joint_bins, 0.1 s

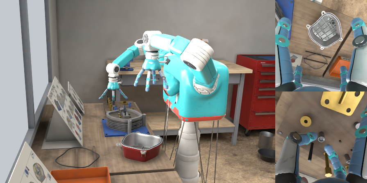R joints 84 85 -101 110 96 -64 -48, 407 -410 879, -2 0 -100, 7 100 0, 24, tips 0 -19 123, 91 0 113, 0 19 123, -91 0 113. L joints 115 81 -76 129 -53 93 -132, 299 240 1140, -1 1 -100, -90 43 1, 126, tips 0 73 123, 73 0 123, 0 -73 123, -73 0 123. Torso joints 428. Base. Camera 600 1528 1469, -18 -95 -26, -98 17 3

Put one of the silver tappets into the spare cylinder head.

128 126 124 127 127 132 128 50 128 128 128 128 128 128 128 128 128 128 128 128 127 128 128 129 127 127 128 255 128 128 128 128 128 128 128 128 128 128 128 128 130 128 128 128
